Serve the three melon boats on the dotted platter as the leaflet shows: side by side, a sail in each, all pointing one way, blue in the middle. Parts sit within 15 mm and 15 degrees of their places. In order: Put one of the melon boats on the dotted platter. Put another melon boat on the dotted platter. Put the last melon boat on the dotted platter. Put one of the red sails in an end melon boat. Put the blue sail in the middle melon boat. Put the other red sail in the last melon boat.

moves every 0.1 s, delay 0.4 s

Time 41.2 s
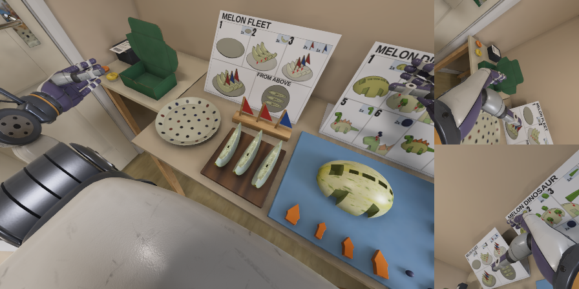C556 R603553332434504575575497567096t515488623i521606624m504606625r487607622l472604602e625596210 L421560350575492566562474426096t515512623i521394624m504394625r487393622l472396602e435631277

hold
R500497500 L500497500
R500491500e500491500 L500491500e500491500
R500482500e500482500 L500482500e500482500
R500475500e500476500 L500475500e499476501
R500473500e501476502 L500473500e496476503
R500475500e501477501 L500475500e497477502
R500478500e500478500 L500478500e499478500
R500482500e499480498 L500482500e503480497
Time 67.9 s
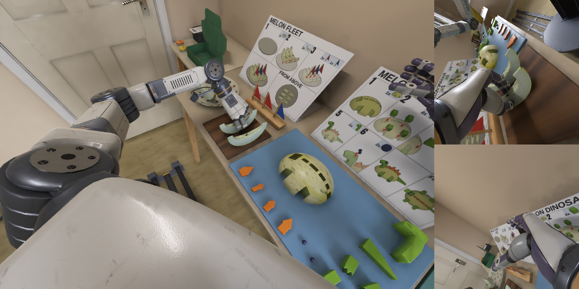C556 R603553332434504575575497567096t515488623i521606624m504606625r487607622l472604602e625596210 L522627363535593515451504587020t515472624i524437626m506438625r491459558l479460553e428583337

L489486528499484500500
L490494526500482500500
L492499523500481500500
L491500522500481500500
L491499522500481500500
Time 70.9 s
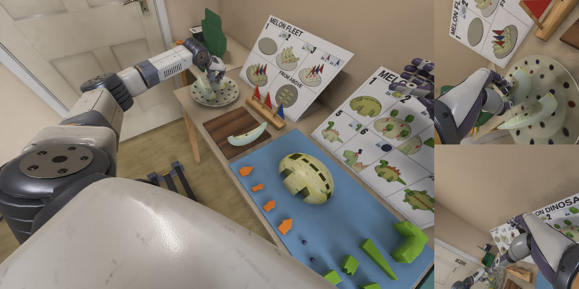C556 R603552332434504575575497567096t515488623i521606624m504606625r487607622l472604602e625596210 L496620426484593533415504448020t515472624i524437626m506438625r490458556l478458551e426575340

L500517501500500499500
L501521501
L500518501500500499500
L500514500e501502500
L500510500
L500504500
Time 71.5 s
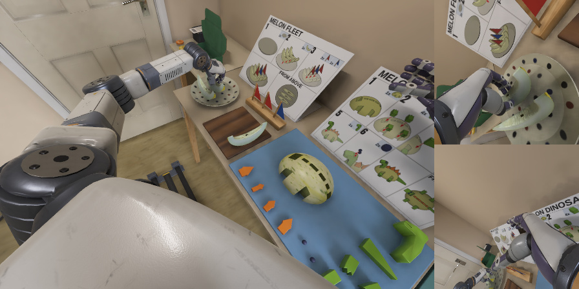C556 R603552332434504575575497567096t515488623i521606624m504606625r487607622l472604602e625596210 L496625427485593533415505448020t515472624i524437626m506438625r490458556l478458551e427576340

hold
hold
hold
Lt501493498i499505498m500503499
Lt501500500i500501500m500501500
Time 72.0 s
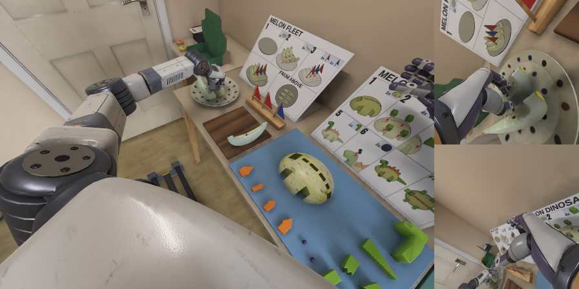C555 R603552332434504575575497567096t515488623i521606624m504606625r487607622l472604602e625596210 L497630427486593534415506448020t515472624i524437626m506438625r490458556l478458551e428578340

Lt500502500i500498500m500498500
Lt500504500i500496500m500496500
Lt500506500i500491500m500491500r500501502l500501501
Lm500492500r500503503l500500503
Lt501501500i500496500m500495500r500501506l500501504
Lm500499500r500501504l501503504
Li500502499r500500503l501502505
Lt500499500r500500502
Lr500500502
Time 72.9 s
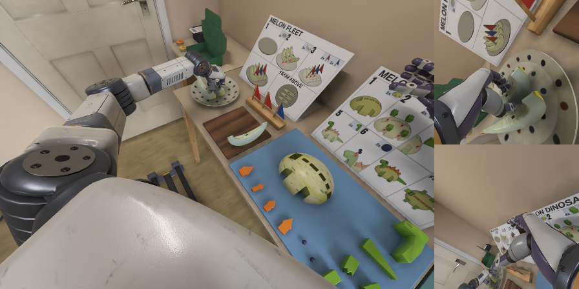C556 R603552332434504575575497567096t515488623i521606624m504606625r487607622l472604602e625596210 L496630427485593533415505448034t514479624i524429626m506430626r490459558l478459552e427578339

Lr500500502l500500502
L500493500r500500502
L500480500r500500502
L502467496500502500500
L505460488500505500500
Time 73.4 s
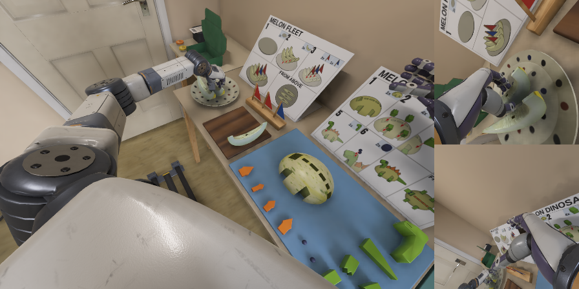C556 R603552332434504575575497567096t515488623i521606624m504606625r487607622l472604602e625596210 L496630427485593533415506448033t515477624i524430625m506429626r490460564l479461558e427578339

L508466478500509500500
L510478473500514500500
L511491470500518500500
L511498470499519500500
L511500469499519500500
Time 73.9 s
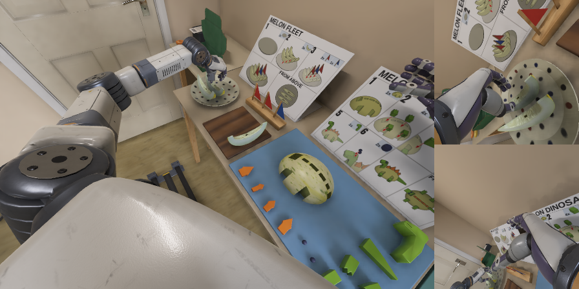C556 R603552332434504575575497567096t515488623i521606624m504606625r487607622l472604602e625596210 L498616424487593534412506452033t515477624i524430625m506429626r490460566l478461560e425574340

L512500469500519500500
L512500468500519500500
L511501469499519500500
L512500470499519500500
L512500470499519500500e498499499
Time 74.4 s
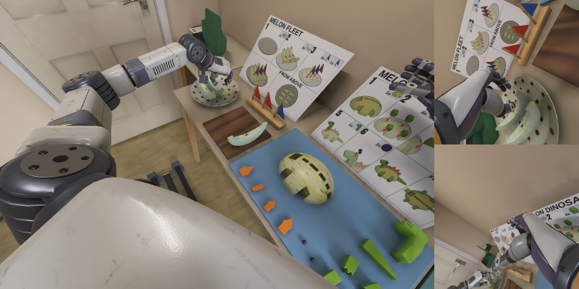C556 R603552332434504575575497567096t515488623i521606624m504606625r487607622l472604602e625596210 L504612408498593537402505482033t515477624i524430625m506429626r490460566l478461560e418572337

L512500470500519500500
L511500470500519500500
L512501469499519500500
L511500470499519500500
L512500470500519500500
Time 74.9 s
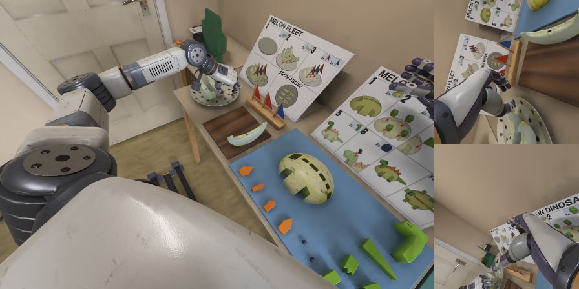C556 R603552332434504575575497567096t515488623i521606624m504606625r487607622l472604602e625596210 L511613392510593535401505516033t515477624i524430625m506429626r490460566l478461560e416572336

L512500470500519500500
L512500469500519501500
L512500470499519501500
L512500470499518500500
L512501471500518500500
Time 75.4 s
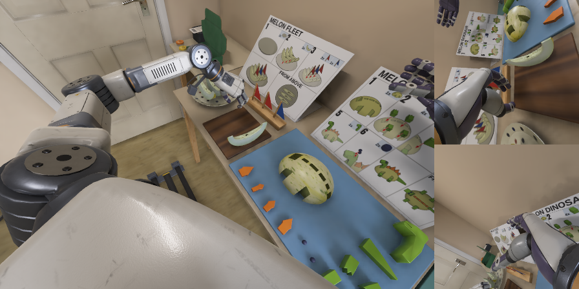C556 R603552332434504575575497567096t515488623i521606624m504606625r487607622l472604602e625596210 L518613376522593530413505548033t515477624i524430625m506429626r490460566l478461560e417574336

L512502470500519500500e514503505
L512503470500519500500e515503505
L511503473499517500500
L509504478499514501500
L506504485500510501500
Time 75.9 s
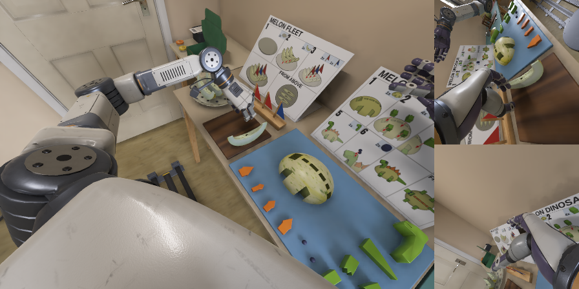C556 R603552332434504575575497567096t515488623i521606624m504606625r487607622l472604602e625596210 L525613360530593521433504574033t515477624i524430625m506429626r490460566l478461560e423577338

L503502493500505500500
hold
hold
hold
L500501500
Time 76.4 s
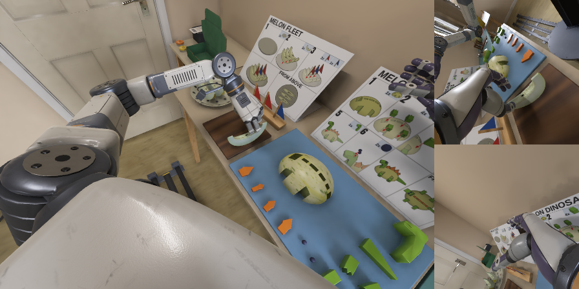C556 R603553332434504575575497567096t515488623i521606624m504606625r487607622l472604602e625596210 L530615349534593513454504589033t515477624i524430625m506429626r490460566l478461560e429579340

hold
hold
hold
L500511500t500502500i500497500m500498500
L500521500
L500527500
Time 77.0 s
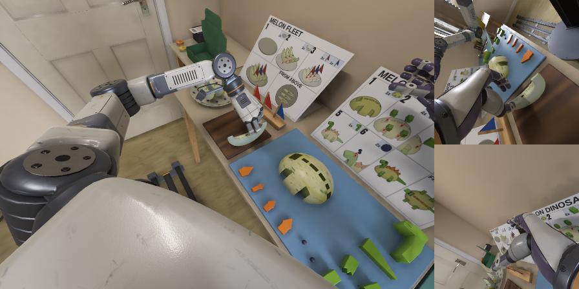C556 R603552332434504575575497567096t515488623i521606624m504606625r487607622l472604602e625596210 L530615348534593513454505589033t515477624i524430625m506429626r490460566l478461560e430579340

L500525501
L500522500
L500516500
L500508500
hold
hold
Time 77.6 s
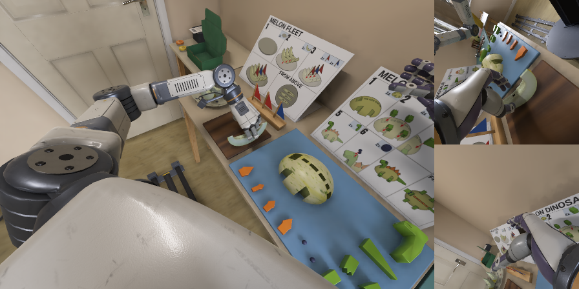C556 R603552332434504575575497567096t515488623i521606624m504606625r487607622l472604602e625596210 L530624349534593513454505589037t515479624i524427625m506427626r490460566l478461560e430583338

hold
Lt500495500i500504500m500506500
hold
Lt500495500i500504500
Lt500496500i500504500m500506499
Lt500496500i500504500m500506500
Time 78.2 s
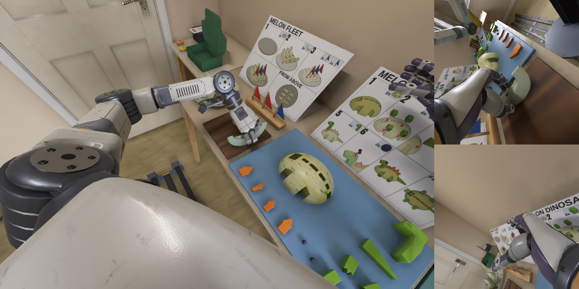C556 R603552332434504575575497567096t515488623i521606624m504606625r487607622l472604602e625596210 L530629349534593513454505589037t515479624i524427625m506427626r490460566l478461560e430585338

Lt500496500i500504500
Lt500501500i500504500m500499500
Lt500501500i500504500m500499499
Lt500495499i500501500m500504499
Lt501488497i499502499m500507498r500499498l501500498
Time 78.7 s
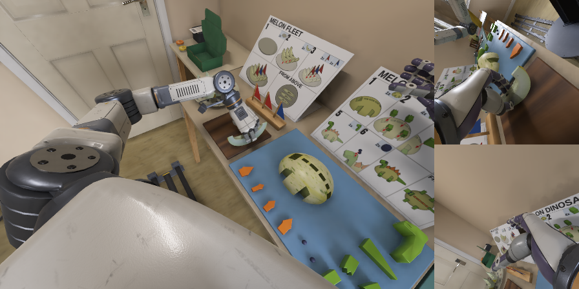C556 R603552332434504575575497567096t515488623i521606624m504606625r487607622l472604602e625596210 L530629349534593513454505589023t515473625i524433625m506436626r490460566l478461560e430585338

Lt502483495i499504498m500509497r500500497
Li499505498l501500497
Li499506498r500500497l501500497
Lt501486496r500500497
Lr500500497l500500498
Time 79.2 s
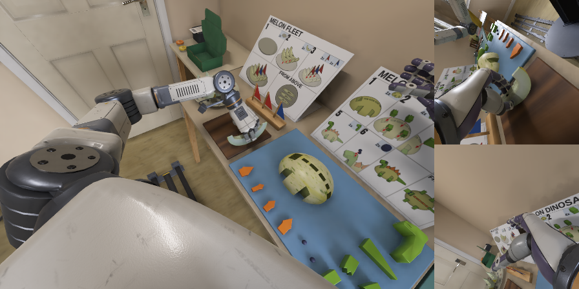C556 R603552332434504575575497567096t515488623i521606624m504606625r487607622l472604602e625596210 L530629349534593513454505589021t515472624i523435625m506437625r490460565l479461559e430584338

Li500506499r500500497l500500498
hold
L500499500r500499497l500499498
L500492500
L500481501
L499469504r499499499l500499498e499485506
L497462510500499500500
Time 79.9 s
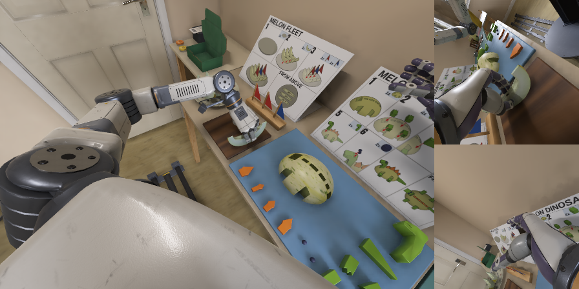C556 R603552332434504575575497567096t515488623i521606624m504606625r487607622l472604602e625596210 L530629349534593513454505589020t515471624i524435625m506437625r490460559l479461554e430584338

L494467521500493500500
L492477531500487500500r500499499l500499499
L491488535500483500500
L492495533500481500500
L492499532500480500500
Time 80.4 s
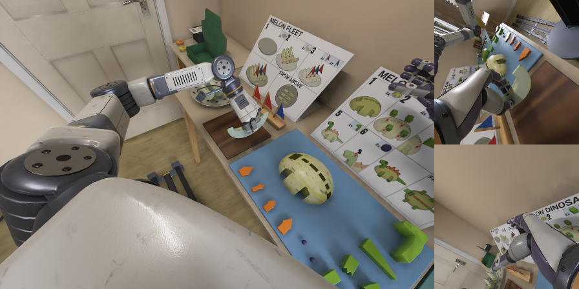C555 R603553332434504575575497567096t515488623i521606624m504606625r487607622l472604602e625596210 L529616351534593513453505588020t516471624i524435625m506437625r490459557l478459551e429580340

L492500531500480500500
L493500531501480500500
L492499532501480500500
L493499531500481500500
L492499532500481500500e496494500
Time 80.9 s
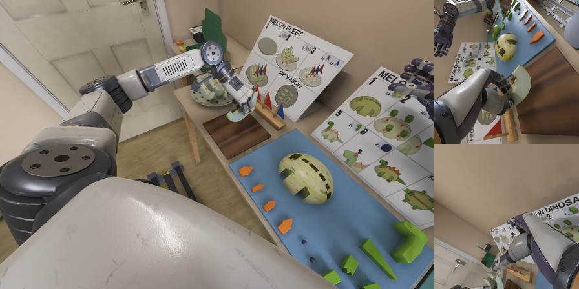C556 R603553332434504575575497567096t515488623i521606624m504606625r487607622l472604602e625596210 L524611369528593523428505569020t516471624i524435625m506437625r490458556l478458551e425576339

L493500531500481500500e497493501
L492499532501480500500t500487497m499508497r500499500
L493500531501480500500
L492499532501480500500
L493500531500481500500
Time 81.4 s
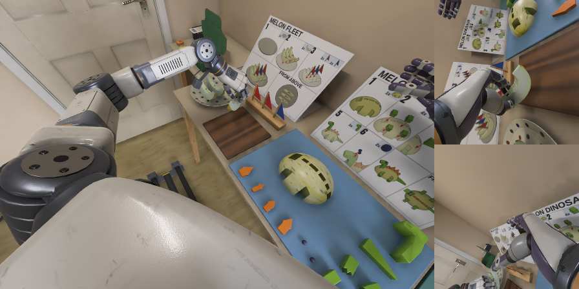C556 R603553332434504575575497567096t515488623i521606624m504606625r487607622l472604602e625596210 L519611388517593531407505536020t516471624i524435625m506437625r490458556l478458551e423573339

L493499532500481500500
L493499532501480500500
L493499532501480500500
L493500531500481500500
L493500532500481500500
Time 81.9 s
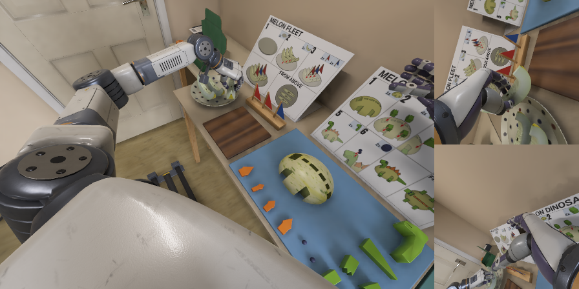C556 R603552332434504575575497567096t515488623i521606624m504606625r487607622l472604602e625596210 L515611403506593535400504505020t516471624i524435625m506437625r490457556l478458551e424572340

L493500532501481500500
L493502532501480501500
L493508531501482501500
L494515528501486500500
L496520518500492500500
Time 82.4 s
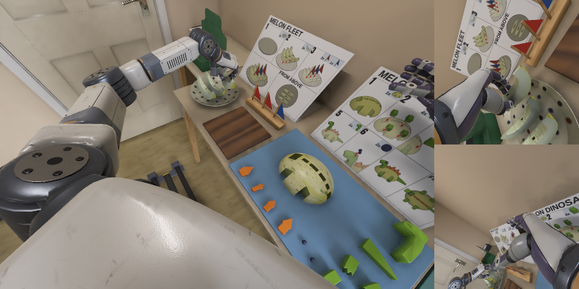C556 R603552332434504575575497566096t515488623i521606624m504606625r487607622l472604602e625596210 L510611419494594535405505470020t516471624i524435625m506437625r490457556l478458551e429571342

L498520508
L499513502
hold
hold
hold
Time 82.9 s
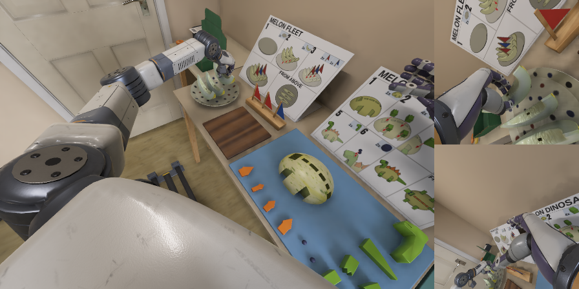C556 R603552332434504575575497566096t515488623i521606624m504606625r487607622l472604602e625596210 L507618432485594532415504448020t516471624i524435625m506437625r490457556l478458551e438573344

hold
L500509500
L500517501498501500500
L500520501
L500517501
L500514500
L500509500
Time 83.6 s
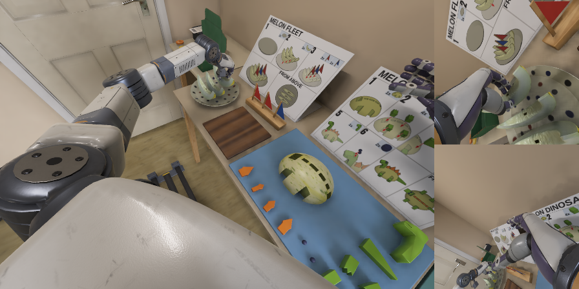C556 R603552332434504575575497567096t515488623i521606624m504606625r487607622l472604602e625596210 L506621433485593533415504448020t516471624i524435625m506437625r490457556l478458551e439574344

L500505499t499486496m500508497
hold
hold
hold
L500501500t500493498i500503499m500504498
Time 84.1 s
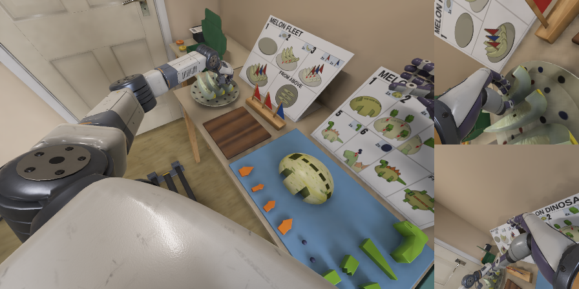C556 R603552332434504575575497567096t515488623i521606624m504606625r487607622l472604602e625596210 L506630433485594531414503449020t516471624i524435625m506437625r490457556l478458551e442578344

Lt501500500i500501500m500501500
Lt500502500i500498500m500498500
Lt500504500i500495500m500496500
Lt500505500i500493500m500492500r500501502l500501501
Li500495500m500493500r500500504l501502505
Lt500502500i500498500m500496500r500501504l500501504
